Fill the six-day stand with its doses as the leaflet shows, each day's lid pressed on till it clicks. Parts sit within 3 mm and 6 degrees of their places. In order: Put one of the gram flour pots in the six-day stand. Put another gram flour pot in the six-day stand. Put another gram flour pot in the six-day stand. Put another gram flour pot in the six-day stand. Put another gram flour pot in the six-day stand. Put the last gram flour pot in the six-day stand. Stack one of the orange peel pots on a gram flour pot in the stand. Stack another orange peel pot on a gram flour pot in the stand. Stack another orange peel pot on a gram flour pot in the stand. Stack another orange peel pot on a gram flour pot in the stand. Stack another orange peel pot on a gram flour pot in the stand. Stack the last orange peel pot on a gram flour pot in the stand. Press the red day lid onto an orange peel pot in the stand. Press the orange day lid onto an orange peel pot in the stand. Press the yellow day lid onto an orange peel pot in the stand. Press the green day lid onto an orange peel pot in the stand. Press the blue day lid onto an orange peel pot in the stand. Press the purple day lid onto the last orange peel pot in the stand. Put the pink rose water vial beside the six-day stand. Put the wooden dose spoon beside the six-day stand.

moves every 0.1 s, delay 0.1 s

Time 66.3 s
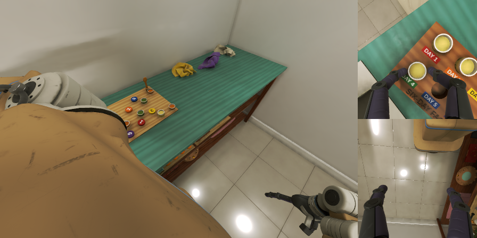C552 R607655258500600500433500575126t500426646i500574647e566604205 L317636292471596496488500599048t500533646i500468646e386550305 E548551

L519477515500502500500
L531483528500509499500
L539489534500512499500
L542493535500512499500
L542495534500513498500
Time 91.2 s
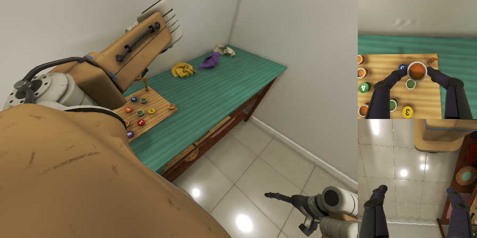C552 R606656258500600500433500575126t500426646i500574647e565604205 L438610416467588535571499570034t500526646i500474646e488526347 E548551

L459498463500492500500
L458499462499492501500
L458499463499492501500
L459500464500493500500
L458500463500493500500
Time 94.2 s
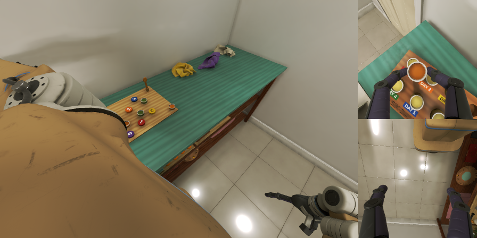C552 R607656258500600500433500575126t500426646i500574647e566604205 L305623306453588499498500600034t500526646i500474646e391544317 E548551

L491504493501498501500
hold
L501498501500500501500
L501498500
hold
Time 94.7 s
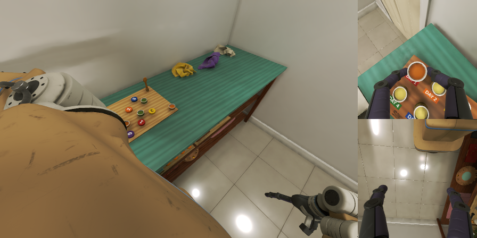C552 R607656258500600500433500575126t500426646i500574647e566604205 L301625304452588498495500600034t500526646i500474646e387547307 E548551

hold
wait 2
L502499500
hold
hold
L501498500
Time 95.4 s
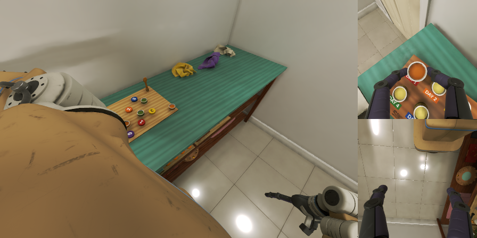C552 R607656258500600500433500575126t500426646i500574647e566604205 L301625304452588498495500600034t500526646i500474646e387547308 E548551

hold
L501500499
L500511499
L500521500
L501521499
L501516499
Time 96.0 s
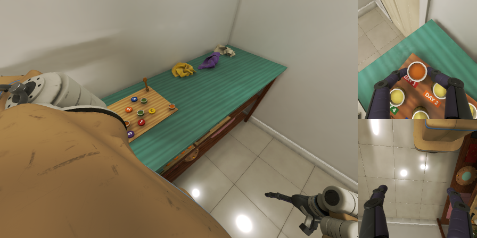C552 R607656258500600500433500575126t500426646i500574647e566604205 L301631304452588498495500600034t500526646i500474646e386550306 E548551

hold
L501501499
hold
hold
L501499499500502499500t500492498i500511497
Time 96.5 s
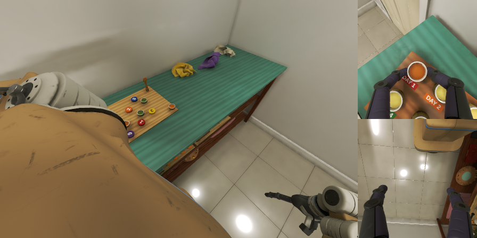C552 R607656258500600500433500575126t500426646i500574647e566604205 L301635304452588498495500600034t500526645i500475646e386553303 E548551

Lt500497499i500504499
L500498498501503500500t500501500i500499500
L500497498501503500500t500503500i500497500
L501496499500503500500t500505500i500495500
L502493499t500512500i500488500
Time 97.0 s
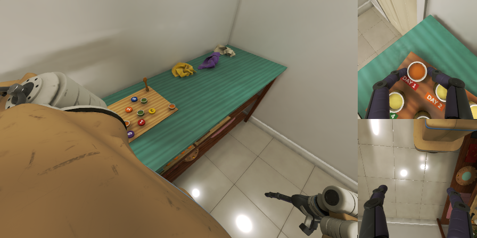C552 R607656258500600500433500575126t500426646i500574647e566604205 L301634304452588500500500600039t500528646i500472646e386553301 E548551

L502482500500499500500t500510500i500491500
L505472503500496500500t500506500
L518471515500500499500
L532476526500506499500
L541483533500509499500
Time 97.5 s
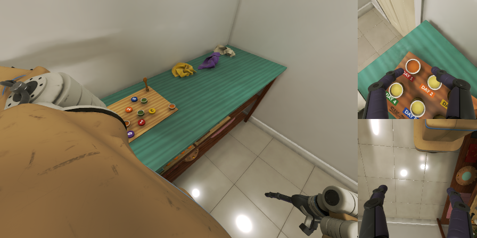C552 R607656258500600500433500575126t500426646i500574647e566604206 L306624309453588501501500600059t500538646i500463646e389546313 E548551

L544488535500511498500
L544491534499511497500
L544492534499511497500
L545493534499511497500
L545494534499512497500
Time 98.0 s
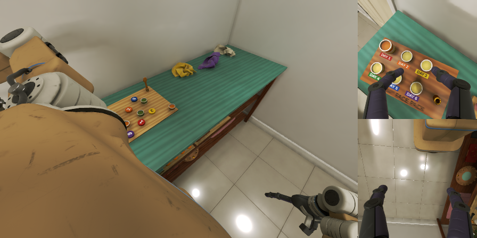C552 R607656258500600500433500575126t500426646i500574647e566604205 L328618327456589509520500598059t500538646i500462646e405538337 E548551

L544495533500512497500
L544495533500511498500e536491522
L546496533499511498500
L547497533499512497500
L546498532499512497500
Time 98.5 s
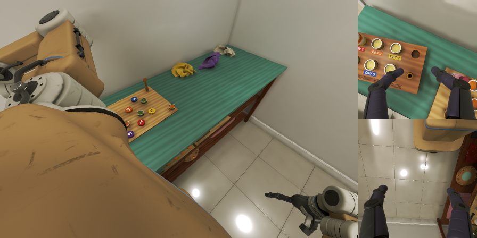C552 R607656258500600500433500575126t500426646i500574647e566604205 L353617345461591517540500592059t500538646i500462646e424532350 E548551

L545498531499511498500
L545500530499511498500
L546502530499511498500
L545504530499511498500
L544508528499511498500
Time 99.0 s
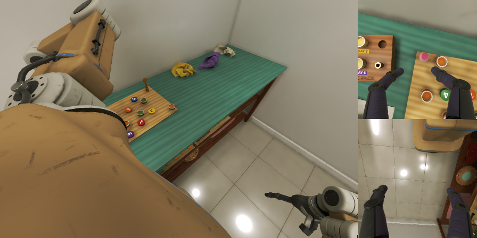C552 R606656258500600500433500575126t500426646i500574647e565604205 L377617362468592523558500581059t500538646i500462646e444528355 E548551

L542519526499510498500
L536528522499509499500
L528531517500507499500
L520527511500505499500
L511516505
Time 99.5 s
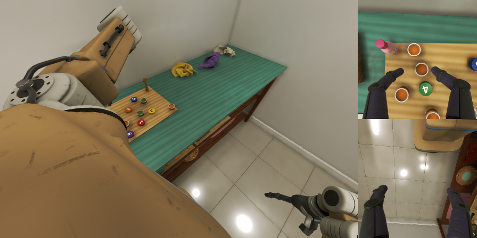C552 R606656258500600500433500575126t500426646i500574647e565604205 L396631375474593526571500571059t500538646i500462646e458532356 E548551

hold
L500498499
hold
L499500499t500495500i500505500
L499508499
L499516499t500495500e495511500
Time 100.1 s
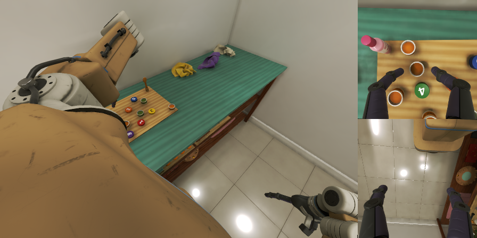C552 R606656258500600500433500575126t500426646i500574647e565604205 L398634376475593526572500570057t500537646i500463646e459535357 E548551

L500520499t500496500i500505500e494513500
L499518498t500496500e495513500
L499509498t500496500i500504500e498508500
L500502499t500496500i500504500
Lt500496500i500504500
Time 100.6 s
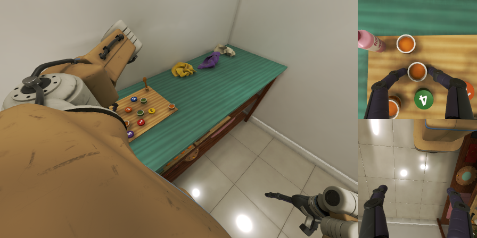C552 R606655258500600500433500575126t500426646i500574647e565604205 L397642376475593526572500570043t500530646i500470646e457540357 E548551

Lt500496500i500504500
Lt500496500i500504500
Lt500499500i500503500
Lt500495499i500508498
Lt500492497i500514496
Lt500491497i500514496
Lt500490497i500515496
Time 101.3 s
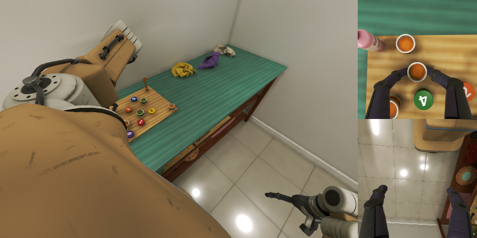C552 R606655258500600500433500575126t500426646i500574647e565604205 L398642376475593526572500570035t500526646i500474646e457540357 E548551

L499498498
hold
hold
L500498498
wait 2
L499482499
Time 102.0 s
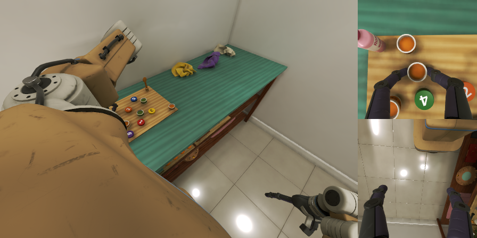C552 R606655258500600500433500575126t500426646i500574647e565604205 L397642376475593526572500570034t500525645i500475646e457540357 E548551

L497465498
L490455493500498500500
L481454488500496500500
L471457483500495499500
L464464480500494499500
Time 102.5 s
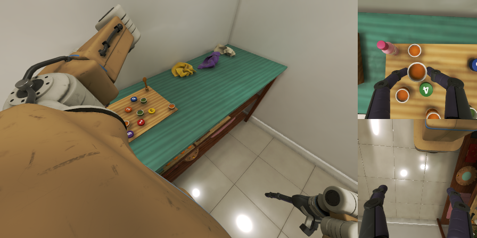C552 R606655258500600500433500575126t500426646i500574647e565604205 L393626373474593525569500572034t500525645i500475646e457530356 E548551

L458476475500493500500
L455487473500492500500
L452493471500491500500
L452495470500491500500
L454497469501491501500
